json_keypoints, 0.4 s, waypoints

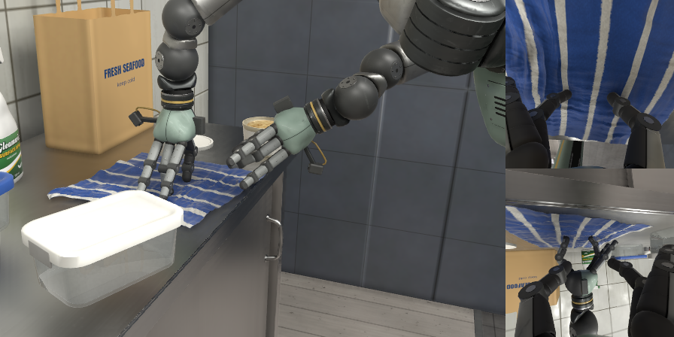R 350 449 85, 31 81 -50, -93 36 0, 55, tips 0 -37 145, 23 101 131, 0 35 146, -23 101 131. L 421 547 18, 0 0 -100, 79 -61 -1, 54, tips 0 36 145, 23 -103 129, 0 -36 146, -23 -103 129. Camera -587 735 423, 89 -30 -35, -31 -95 3
{"right": {"points": [311.9, 352.0, 145.2, 384.4, 435.1, 85.0, 314.7, 462.4, 85.3], "thumb": [0.0, -37.3, 145.0], "index": [23.0, 100.7, 130.9], "middle": [0.0, 35.2, 146.4], "ring": [-23.0, 100.7, 130.9]}, "left": {"points": [421.9, 546.8, 137.7, 450.9, 524.5, 17.5, 391.8, 569.9, 17.9], "thumb": [0.0, 36.4, 144.6], "index": [23.0, -103.2, 128.6], "middle": [0.0, -35.8, 146.3], "ring": [-23.0, -103.2, 128.6]}}

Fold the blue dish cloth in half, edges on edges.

{"right": {"points": [312.3, 352.2, 145.2, 384.9, 435.3, 84.9, 315.0, 462.7, 85.2], "thumb": [0.0, -37.0, 145.0], "index": [23.0, 103.6, 128.0], "middle": [0.0, 35.6, 146.4], "ring": [-23.0, 103.6, 128.0]}, "left": {"points": [419.2, 540.4, 135.1, 448.6, 516.9, 14.9, 387.9, 563.5, 15.3], "thumb": [0.0, 38.3, 145.9], "index": [23.0, -103.4, 128.9], "middle": [0.0, -35.7, 146.6], "ring": [-23.0, -103.4, 128.9]}}
